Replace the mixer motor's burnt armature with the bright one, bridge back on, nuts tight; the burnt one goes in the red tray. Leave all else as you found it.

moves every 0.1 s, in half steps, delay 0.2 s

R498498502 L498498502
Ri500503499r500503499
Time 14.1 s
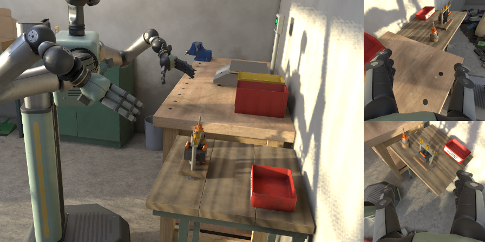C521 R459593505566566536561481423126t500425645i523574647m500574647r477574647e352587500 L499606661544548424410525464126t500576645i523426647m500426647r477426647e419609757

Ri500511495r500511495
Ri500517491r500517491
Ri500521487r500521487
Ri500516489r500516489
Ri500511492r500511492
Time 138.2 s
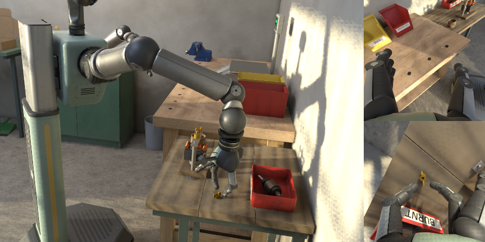C521 R537652491495600507444492583021t500479645i523602629m500518647r477602629e473552509 L478606698567548443428525435126t500576645i523426647m500426647r477426647e370609761

Rt500505500m500494500
Rt500505500m500494500
Rt500505500m500494500
Rt500505500m500494500
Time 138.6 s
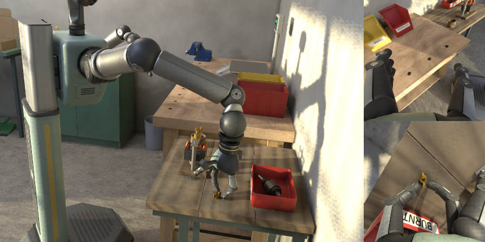C521 R537653491495600507443492581009t500485645i523602629m500511647r477602629e473553509 L478606698567548443428525435126t500576645i523426647m500426647r477426647e370609761

Rt500505500m500495500
Rt500505500
Rt500503499i500500501m500494497
Rt500505497i500497503m500489494r500497502
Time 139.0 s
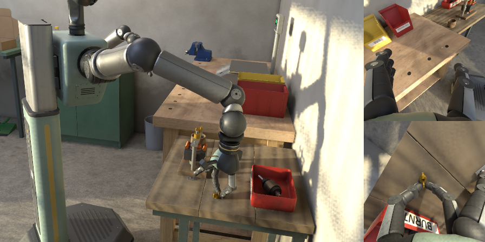C521 R537653491495600507443492581001t500488646i523602629m500507648r477602629e473553509 L478606698567548443428525435126t500576645i523426647m500426647r477426647e370609761

Rt500508496i500494505m500485492r500494505
Rt500508496i500494505r500494505
Rt500509496i500494505r500494505
Ri500494505r500494505
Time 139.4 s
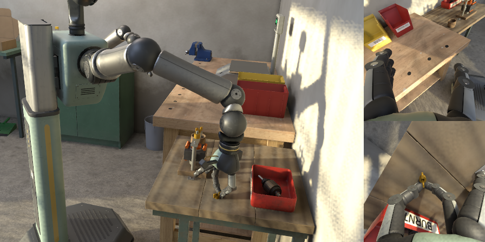C521 R537653491495600507443492581000t500489645i523598633m500506647r477598633e473553509 L478606698567548443428525435126t500576645i523426647m500426647r477426647e370609761

R496484501i500493505r500493505
R496466501500498498500i500493505r500493505
R495438505500492498500
R491418513500488500500i500495503r500496502
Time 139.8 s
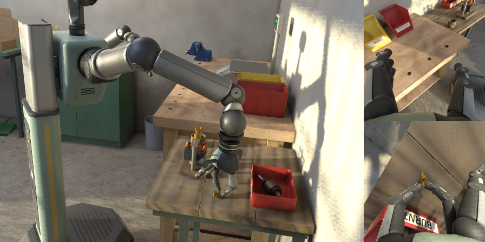C521 R537650491495600507442492581000t500489645i523590639m500506647r477590639e472551510 L478606698567548443428525435126t500576645i523426647m500426647r477426647e370609761

R487408526500484500500
R480408537500482500500
R474414550500482500500i500498501r500496502
R465426562500482502500i500497501r500495503
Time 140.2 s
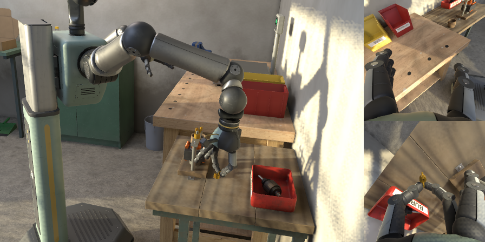C521 R535631496495600506433492574000t500489645i523585642m500506647r477586641e468538513 L478606698567548443428525435126t500576645i523426647m500426647r477426647e370609761

R460440576500480502500
R457456581502480500500i500497501r500496502
R456472585502480500500i500496502r500499500
R457484581502480500500
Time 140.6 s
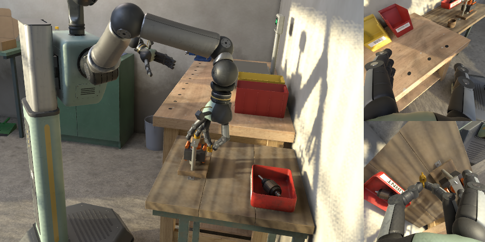C521 R528618512494600505423492563000t500489645i523582643m500506647r477581644e458528515 L478606698567548443428525435126t500576645i523426647m500426647r477426647e370609761

R463496570500482500500i500497501r500499500
R473506554500484500500r500497501
R483510533502488502500
R491512514502492502500
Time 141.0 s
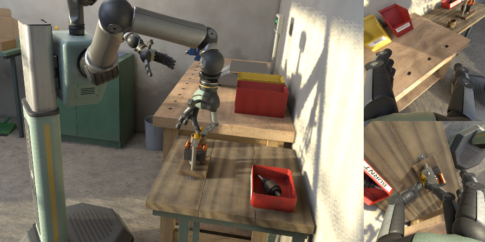C521 R520617527494600503415493552000t500489645i523578645m500506647r477579644e452526514 L478606698567548443428525435126t500576645i523426647m500426647r477426647e370609761

hold
R498502500
hold
hold
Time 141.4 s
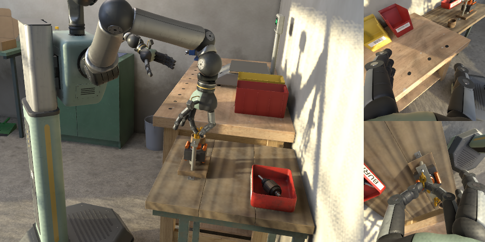C521 R519619529492600504413492549000t500489645i523578645m500506647r477578645e453527514 L478606698567548443428525435126t500576645i523426647m500426647r477426647e370609761

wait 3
R493500494
R488504489500500502500
R490506490
R493506494
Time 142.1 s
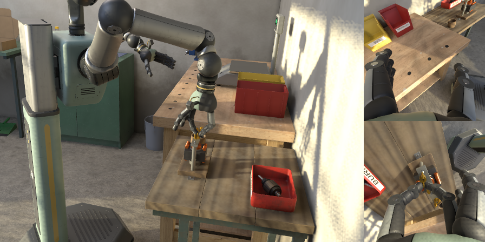C521 R518620528492600504413491549000t500489645i523578645m500506647r477578645e452527514 L478606698567548443428525435126t500576645i523426647m500426647r477426647e370609761

R496506497
R496508499
R498506500
R498504502
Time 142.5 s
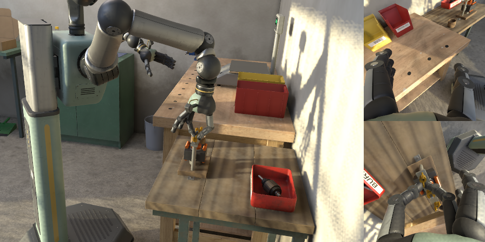C521 R518622527491600504413491549000t500489645i523578645m500506647r477578645e452528513 L478606698567548443428525435126t500576645i523426647m500426647r477426647e370609761

R498500502500500500500
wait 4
Rt500504498m500493497
R498498500498500502500t500501500m500499500
R498498500500500500500t500499500m500501500
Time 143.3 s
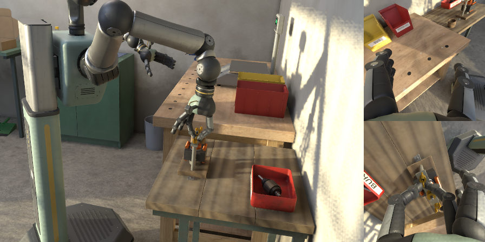C521 R518622527491600504413490549000t500489645i523578645m500506647r477578645e452528513 L478606698567548443428525435126t500576645i523426647m500426647r477426647e370609761

hold
R496500501500500500500t500499500m500500499
R496498499498500500500t500499500m500501500
R490498490496500489500t500495500i500502499m500505500r500502499
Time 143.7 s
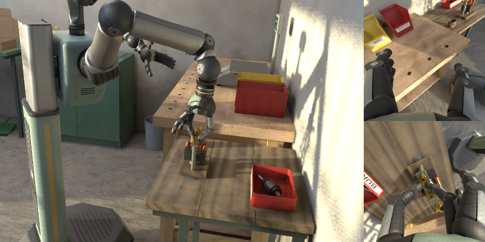C521 R518622527491600504413490549002t500487645i523578645m500507647r477578645e453528513 L478606698567548443428525435126t500576645i523426647m500426647r477426647e370609761

R481496482494500480500t500490500i500512494m500510500r500512494
R475494481497500485500t500488499i500517491m500513499r500514492
R477496483t500488499m500511499r500514492
R476500489i500512491m500507500r500513491
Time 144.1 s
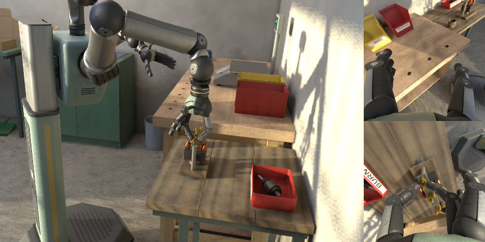C521 R515622524500600500413500549019t500479645i523588640m500516647r477587641e444528510 L478606698567548443428525435126t500576645i523426647m500426647r477426647e370609761

R468500496t500498500r500510492
R462498507t500502500i500506494m500501500r500507494
R463498521t500504500i500504496r500505496
R478498538t500506500
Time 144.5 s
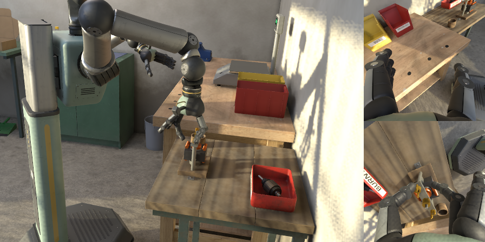C521 R509622523500600501413500549033t500472645i523599632m500522646r477600631e438528509 L478606698567548443428525435126t500576645i523426647m500426647r477426647e370609761

R500498549500500500500t500507500i500502499
R528500540
R545500517t500504499
R546500487
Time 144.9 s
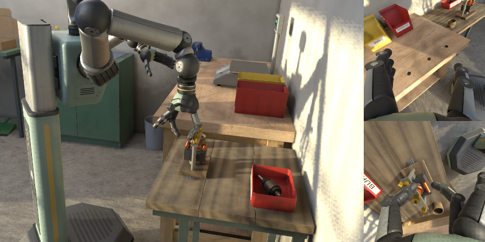C521 R509622531500600500413500550026t500478645i523603629m500522646r477603629e440528509 L478606698567548443428525435126t500576645i523426647m500426647r477426647e370609761

R528500461t500499500
R497500453t500497501
R470498457t500496501
R451500480t500496501
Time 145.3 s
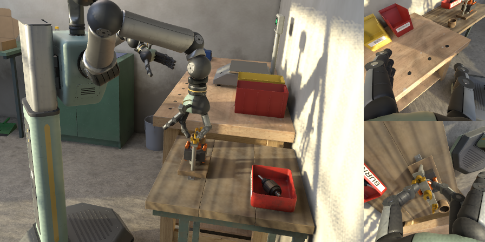C521 R516622526500600501413500549025t500480644i523603629m500522646r477603629e444529510 L478606699567548443428525435126t500576645i523426647m500426647r477426647e370609761

R445500507
R463500533
R488498549
R519500545t500503499
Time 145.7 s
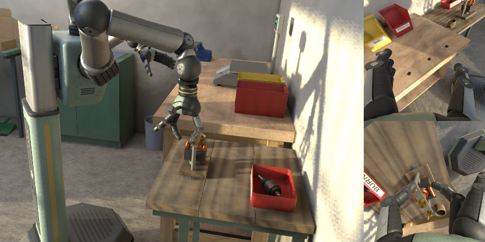C521 R507622526501600500413500550031t500474646i523603629m500522646r477603629e436528509 L478606698567548443428525435126t500576645i523426647m500426647r477426647e370609761

R541500527
R546500497t500501500
R537500469
R510498453t500498501
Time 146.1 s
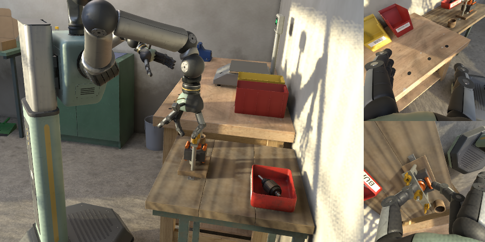C521 R513622531500600500413500549026t500479644i523603629m500522646r477603629e444529510 L478606699567548443428525435126t500576645i523426647m500426647r477426647e370609761

R481498453t500497501
R457498473t500497501
R445500497
R456498526
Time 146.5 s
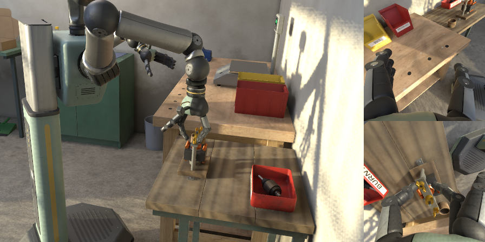C521 R512623523500600501413500549030t500475645i523603629m500522646r477603629e440528509 L478606698567548443428525435126t500576645i523426647m500426647r477426647e370609761

R479498545
R509500547t500503499
R534500535t500504499
R547500508
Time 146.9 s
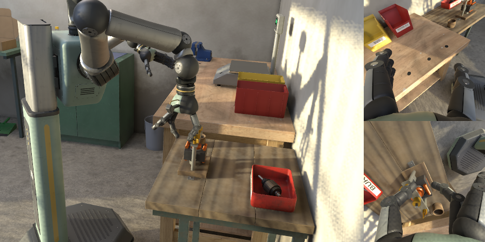C521 R507623530500600500413500550029t500475645i523603629m500522646r477603629e438529509 L478606698567548443428525435126t500576645i523426647m500426647r477426647e370609761

R545500479
R519500459
R492498451t500497500
R464498464t500497501
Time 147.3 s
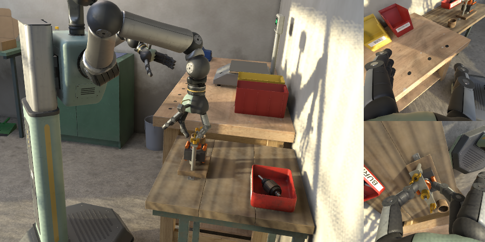C521 R516623527500600500413500549025t500479644i523603629m500522646r477603629e445529510 L478606699567548443428525435126t500576645i523426647m500426647r477426647e370609761

R448500483
R452500515
R467498540
R498498549t500503499
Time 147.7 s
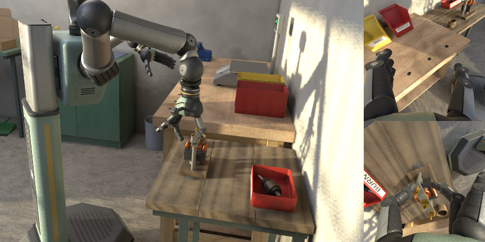C521 R508623524501600501413500549031t500474646i523603629m500522646r477603629e437529508 L478606698567548443428525435126t500576645i523426647m500426647r477426647e370609761

R526498542
R543500517
R547500489t500501499
R528500465t500499500
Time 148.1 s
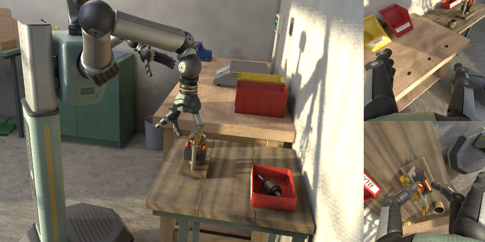C521 R513623531500600500413500549026t500479644i523603629m500522646r477603629e443529509 L478606699567548443428525435126t500576645i523426647m500426647r477426647e370609761

R502500451
R480498459t500497501
R462498474t500497501
R460498494
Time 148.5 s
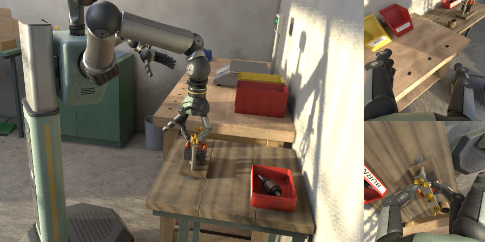C521 R514623524500600501413500549028t500477645i523603629m500522646r477603629e443529509 L478606698567548443428525435126t500576645i523426647m500426647r477426647e370609761

R467498510
R476500518
R482500519t500504499
R488500520t500506499
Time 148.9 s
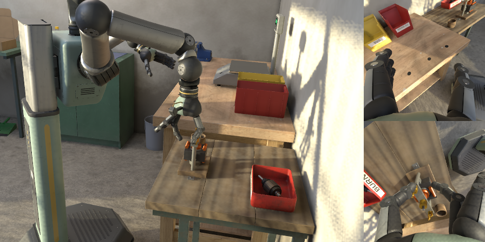C521 R508623524501600500413500549033t500471646i523603629m500522646r477603629e437529508 L478606698567548443428525435126t500576645i523426647m500426647r477426647e370609761

R492500521t500509498
Rt500511498
Rt500512498
Rt500514497
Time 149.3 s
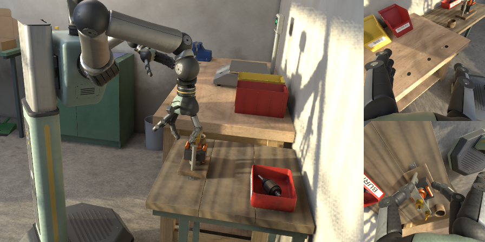C521 R507623525500600500414501551035t500469646i523603629m500522646r477603629e437529508 L478606698567548443428525436126t500576645i523426647m500426647r477426647e370609761

Rt500515497
R495500513t500515497
Rt500516496
Rt500517496
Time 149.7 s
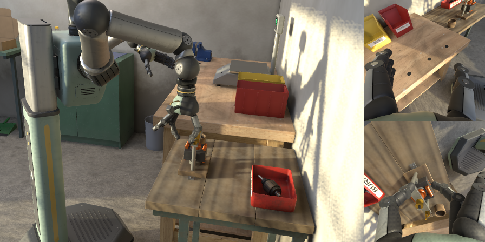C521 R507623526500600499414501551033t500471646i523603629m500522646r477603629e437528508 L478606698567548443428525435126t500576645i523426647m500426647r477426647e370609761

hold
Rt500518495
hold
Rt500518494
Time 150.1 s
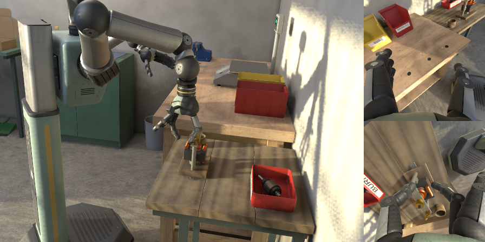C521 R507623526500600499414501551032t500473646i523603629m500522646r477603629e437528508 L478606698567548443428525435126t500576645i523426647m500426647r477426647e370609761

Rt500518494
Rt500518494
hold
R500496512t500511495m500502500
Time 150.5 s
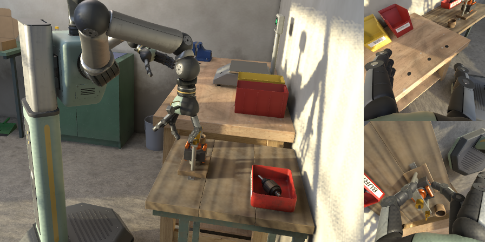C521 R507623526500600500414500551026t500479644i523603629m500522646r477603629e437529508 L478606698567548443428525435126t500576645i523426647m500426647r477426647e369609761

R502498492t500492501m500506500
R505500476t500480504m500509500
R511496474t500476504m500511500
R519492477t500470504m500511500
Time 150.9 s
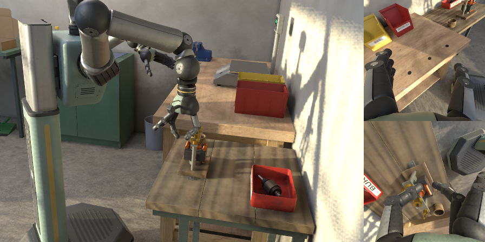C521 R507623526500600500413500549023t500486641i523603629m500527646r477603629e437529509 L478606699567548443428525435126t500576645i523426647m500426647r477426647e370609761

R515484489t500474501m500511500
R505468497498500498500t500487500
R493448503496500491500t500495500
R484432507493500482500
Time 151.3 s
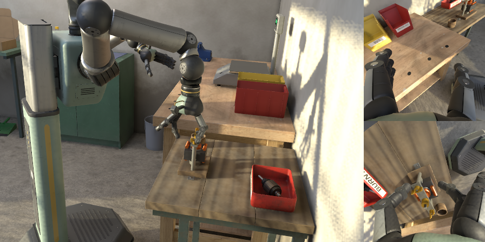C521 R510620522501600500413500549065t500457644i523603629m500539646r477603629e438527510 L478606698567548443428525435126t500576645i523426647m500426647r477426647e370609761

R472418517489500473500t500501500e419498496
R462416525486500469500e407508493
R459426530486500469500e408510500
R459444530489500473500e428522493
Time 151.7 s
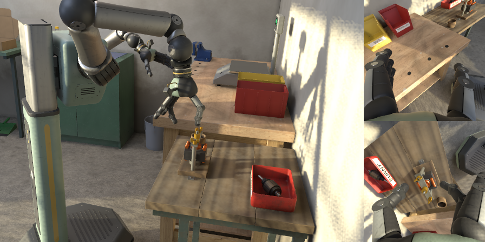C521 R506603525519598492415520548067t500457645i523603629m500541646r477603629e421526510 L478606698567548443428525435126t500576645i523426647m500426647r477426647e370609761

R469460522492500480500e454528487
R483474511495500487500e476522489
R493488503e493512494
Re498504498
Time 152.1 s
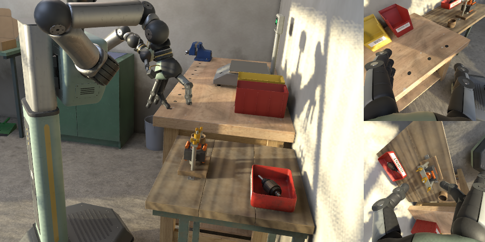C521 R500593530534593485420537546066t500457644i523603629m500541646r477603629e409531508 L478606698567548443428525435126t500576645i523426647m500426647r477426647e370609761

hold
hold
hold
hold
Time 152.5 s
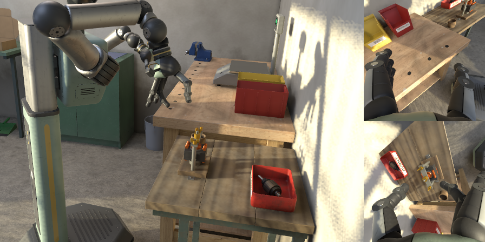C521 R500593530535593485420538546066t500457644i523603629m500541646r477603629e409531508 L478606698567548443428525435126t500576645i523426647m500426647r477426647e370609761

R498500500
hold
R498500500
hold
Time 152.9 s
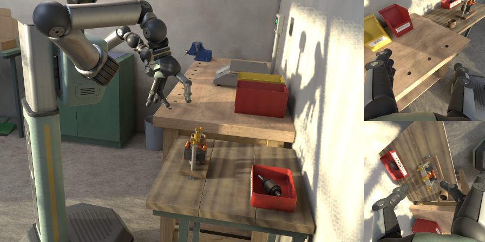C521 R500593530534593485420537546066t500457644i523603629m500541646r477603629e409531508 L478606698567548443428525435126t500576645i523426647m500426647r477426647e370609761

hold
hold
hold
hold
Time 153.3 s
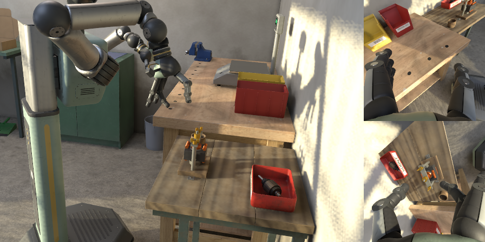C521 R500593530534593485420537546066t500457644i523603629m500541646r477603629e409531508 L478606698567548443428525435126t500576645i523426647m500426647r477426647e370609761

done
